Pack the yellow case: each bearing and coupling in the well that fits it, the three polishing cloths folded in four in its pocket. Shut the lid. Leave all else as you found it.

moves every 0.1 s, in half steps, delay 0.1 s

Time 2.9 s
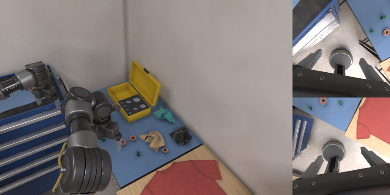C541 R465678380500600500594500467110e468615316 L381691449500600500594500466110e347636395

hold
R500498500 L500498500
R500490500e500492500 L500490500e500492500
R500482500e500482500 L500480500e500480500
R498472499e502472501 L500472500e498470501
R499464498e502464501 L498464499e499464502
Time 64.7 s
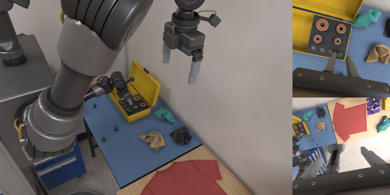C541 R526586379500600500552500415110e489524326 L481730504529594517552500414028e400697459

hold
hold
L484510483500500500503
L468524464499500502505
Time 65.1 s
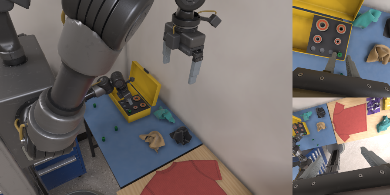C541 R527586379500600500552500415110e489524326 L481730504529594517552500414028e400698459

L454536448
L449540444499500502503
L446544439497500503500
L446544441497500503503
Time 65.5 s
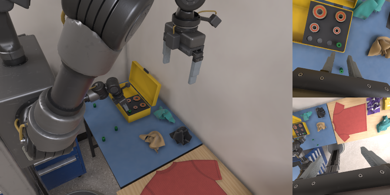C541 R527586379500600500552500415110e489524326 L472737493527595517552500414035e385701454

L449548442497500503500
L454554448
L467566460e450498522
L478574473499500502500e466496532
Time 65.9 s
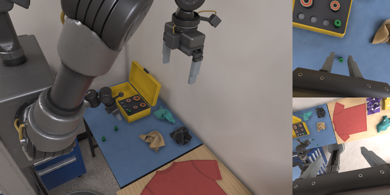C541 R527586378500600500552500415110e489524326 L462748482526595516552500414038e372701455

L489572487e484496529
L496562493e495496519
L499550496e500498515
L499536496e502498509
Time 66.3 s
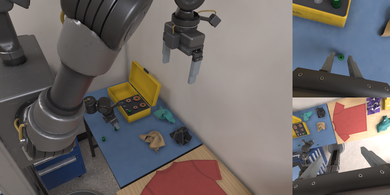C541 R526586379500600500552500415110e489524326 L460761480525596516552501415038e370701459

L501520498e501500504
L500506500
hold
hold
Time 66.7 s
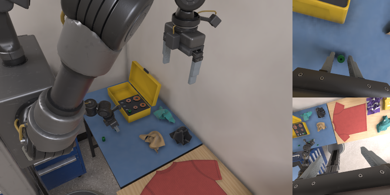C541 R526586379500600500552500415110e489524326 L460766479525596515552500415038e371701461

hold
L500500500500500500497
hold
hold
L500500500500500500497
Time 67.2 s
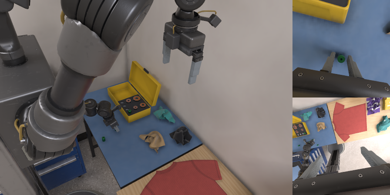C541 R527586379500600500552500415110e489524326 L460766479525596515552500414035e371701461

hold
L500500500500500500497
hold
L500498500500500500497
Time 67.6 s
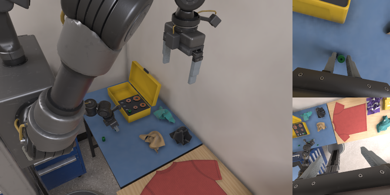C541 R527586379500600500552500415110e489524326 L460766479525596515552500414029e371701461

hold
L500500500500500500497
hold
L500500500500500500497
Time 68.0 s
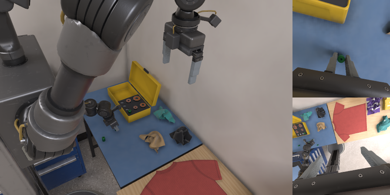C541 R527586379500600500552500415110e489524326 L460766479525596515552500414023e371701461

hold
L500500500500500500497
hold
L500500500500500500497
hold
L500500500500500500497
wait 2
L499474502
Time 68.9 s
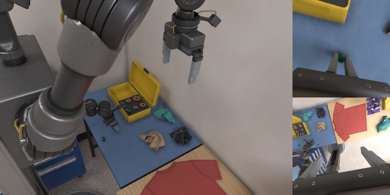C541 R527586379500600500552500415110e489524326 L460765479525596515552500414019e371701461

L501448504
L503426505
L504420507
L510422524
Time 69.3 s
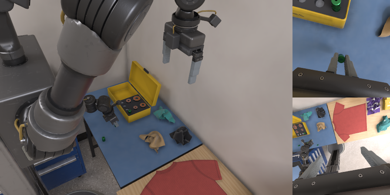C541 R526586379500600500552500415110e489524327 L461752480525596515552500414019e371701456

L518432540
L527454559
L534478572
L540490582
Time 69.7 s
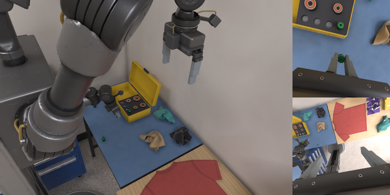C541 R526586378500600500552500415110e489524326 L464743489525596515552500414019e379702451

L540492582500500500500
L538494579
L536496574
L526510557
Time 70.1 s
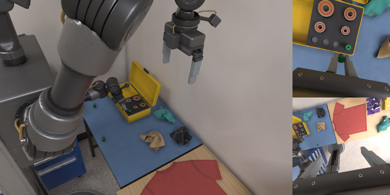C541 R527586379500600500552500415110e489524326 L472742505525596515552500414019e393700456

L520526539
L509536519
L504532509
L500520500
